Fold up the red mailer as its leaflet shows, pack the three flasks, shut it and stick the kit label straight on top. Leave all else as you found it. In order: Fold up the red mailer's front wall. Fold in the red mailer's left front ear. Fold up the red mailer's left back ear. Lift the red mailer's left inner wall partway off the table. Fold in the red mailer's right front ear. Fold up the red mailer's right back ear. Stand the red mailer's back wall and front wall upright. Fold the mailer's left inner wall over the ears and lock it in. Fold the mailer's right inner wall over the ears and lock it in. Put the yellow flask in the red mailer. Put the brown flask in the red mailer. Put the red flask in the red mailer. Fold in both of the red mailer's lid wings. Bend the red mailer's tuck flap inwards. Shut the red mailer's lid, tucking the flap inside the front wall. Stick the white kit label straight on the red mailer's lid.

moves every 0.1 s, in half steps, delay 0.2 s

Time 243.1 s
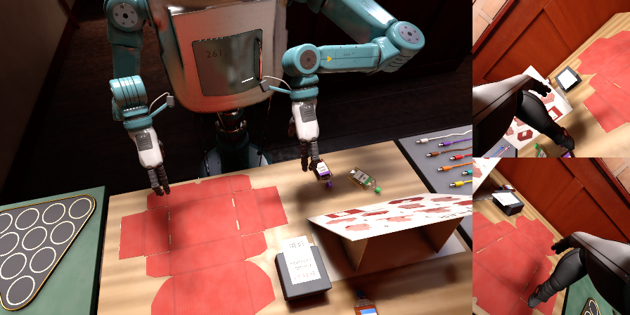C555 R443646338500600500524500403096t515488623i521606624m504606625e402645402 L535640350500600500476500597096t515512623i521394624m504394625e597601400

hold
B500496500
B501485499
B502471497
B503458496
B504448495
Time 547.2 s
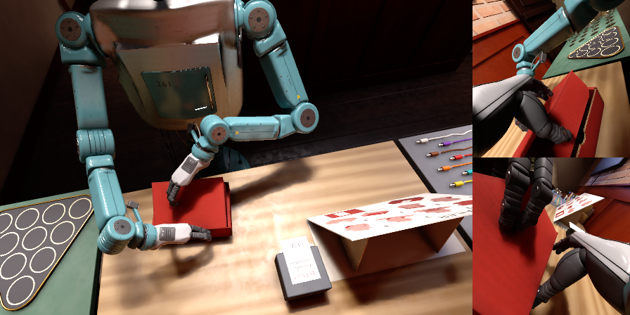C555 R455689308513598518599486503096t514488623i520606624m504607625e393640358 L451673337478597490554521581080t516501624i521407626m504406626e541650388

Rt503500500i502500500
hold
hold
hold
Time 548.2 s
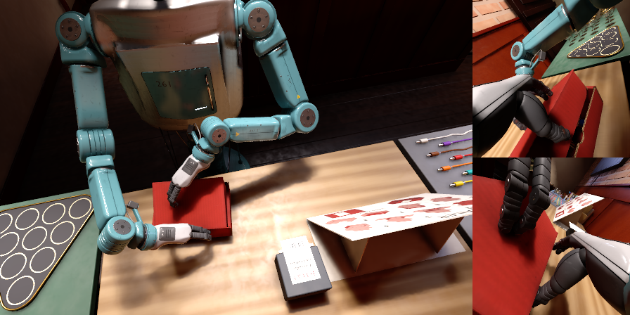C555 R455689308513598517599486503096t515488623i521606624m504606625e393640358 L451674338478597491554520582078t514499624i521407625m504406626e541650388

hold
hold
Rt503501500 Li500501501
Lt499495501
Ri502498501
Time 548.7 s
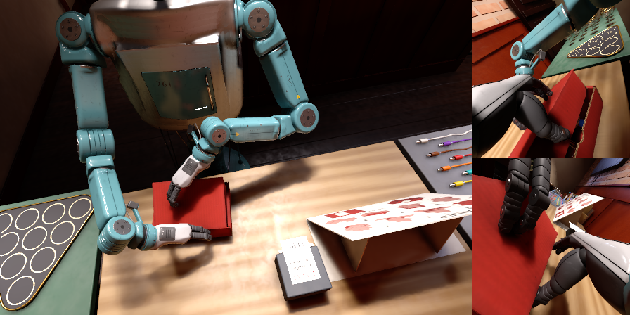C555 R455689308513598517599486503096t515488622i521606624m504607625e393640358 L451674338478597491554520582078t514499624i521406625m504406626e541650388

Rt503502500i502496501
Rt503503500i502495501
Rt504504500i501494501
Rt504503501i501493502
Rt505502501i501491503
Rt504501500i501490503
Ri501493502
Ri501495501 Lt499495500
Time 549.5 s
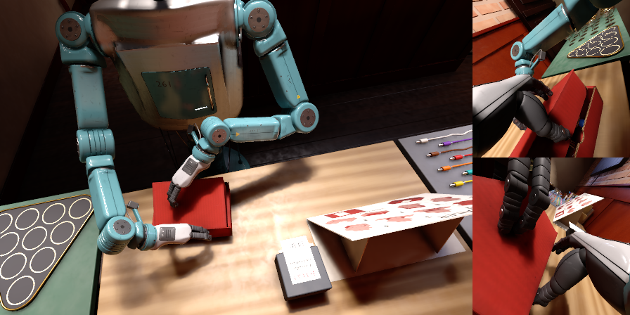C555 R455689308513598517599486503096t516491623i521598626m504607625e393640358 L451674337478597491554520582078t515499624i521407625m504406626e541650388

hold
Ri501497500
Ri501498500 Lt500495501
Rt503501500i501499500
Rt503501501i501498501
Ri501497501
Ri501498500
Rt503501500i501499500 L499502498498502501500t499496500
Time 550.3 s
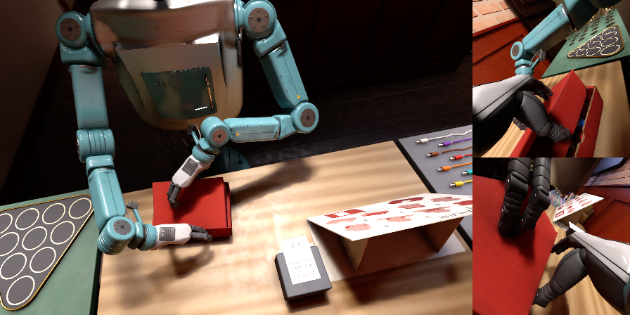C555 R455689308513598517599486503095t516491623i521595627m504607625e393640358 L451674337478597491554520582078t515499625i521407625m504406626e541650388

L499510503496502500500
L500520507492502498500
Rt502501500 L499522510496502500500
L499522510505500501500
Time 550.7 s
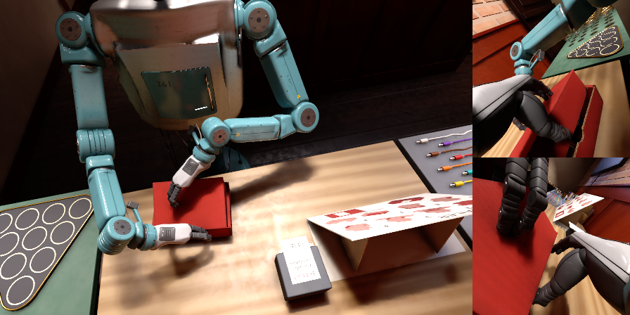C555 R455689308513598517599486503095t516491622i521596626m504606625e393640358 L451676338478597487555523580079t516500624i521406625m504406626e542651390

L498520513512500500500
L498518513513502499500m500501500
L498518513516502500500t497495500i501503500
Ri501499500 L497518511521502499500m501504500
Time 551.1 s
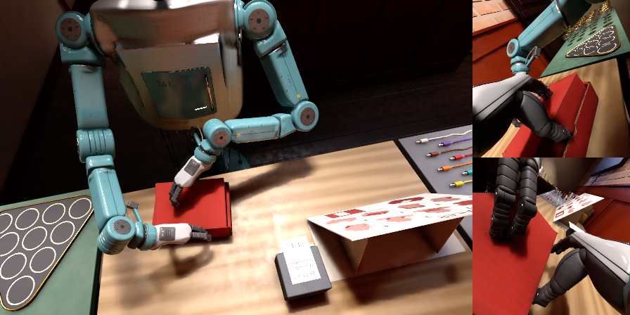C555 R455689308513598517599486503095t516491622i521596626m504606625e393640358 L451679340477597492555520581080t516500624i521406625m503404625e542652391

L498520508526502501500
L498518504526502501500i500499500m502506500
Rt502501500i501499501 L499514503519500500500t499498500m502506500
Ri501498501 Lt499499500m501507501
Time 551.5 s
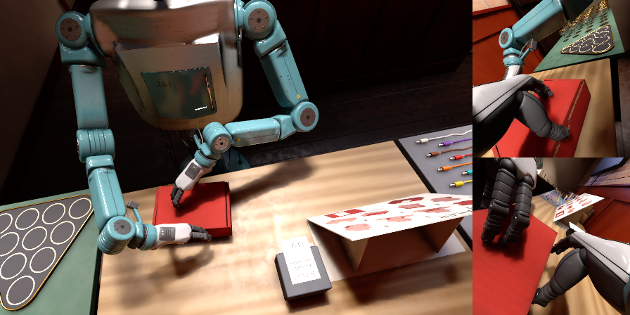C555 R455689308513598518599486503095t516491622i521595626m504607625e393640358 L451681342476597505555509583076t514497624i522408625m504404625e541651389

Ri501499500 Lt499500500i499499500
Rt503500500i501500499 Lt500501500
Ri501501499 Lm500506501
Ri501500500 Lt500502500
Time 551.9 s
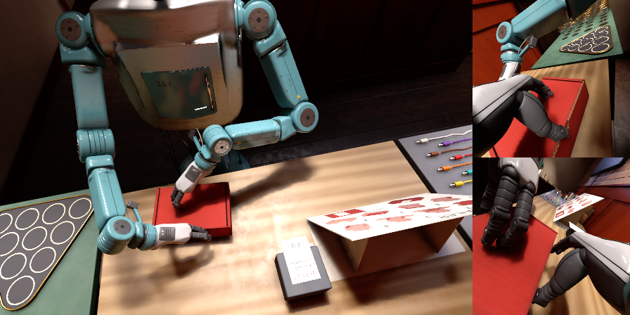C555 R455689308513598518599486503094t517492622i521595626m504607625e393640358 L451682342475597508555507583076t514497624i521407625m505405625e541650389

Ri500498501 Lm499506501
hold
hold
Ri500501500 Lt500501500
